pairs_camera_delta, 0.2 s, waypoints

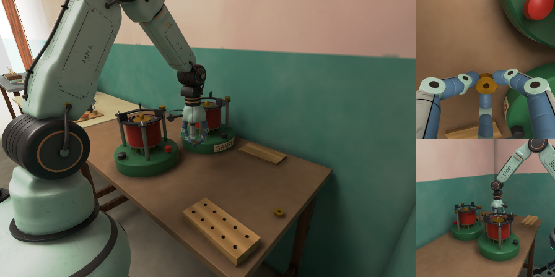R -50 12 889, 2 90 43, 6 -43 90, 21, tips 0 -18 146, 17 9 146, -16 9 146. Base. Camera 506, -2 -90 -43

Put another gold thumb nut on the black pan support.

position x=-17 y=-18 z=-12 rotation rx=-0.5 ry=-8.5 rz=-3.7 grip=-15 thumb thumb_x=+0 thumb_y=+11 thumb_z=-5 index index_x=-16 index_y=-10 index_z=-8 middle middle_x=+14 middle_y=-7 middle_z=-7 | base forward=+0 left=+0 turn_left=+0.0
